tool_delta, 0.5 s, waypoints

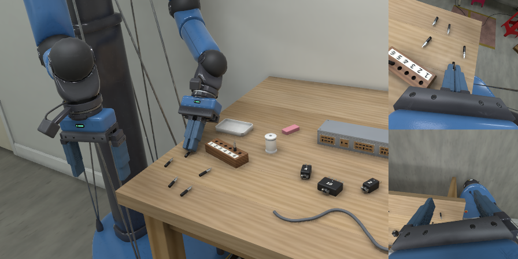R -234 429 712, 2 100 -4, -94 3 33, 94. L -70 520 937, -34 71 -62, -88 0 48, 5. Camera 539, -5 45 89, 99 12 0

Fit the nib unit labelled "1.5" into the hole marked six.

R500500500 L534483467492499549495
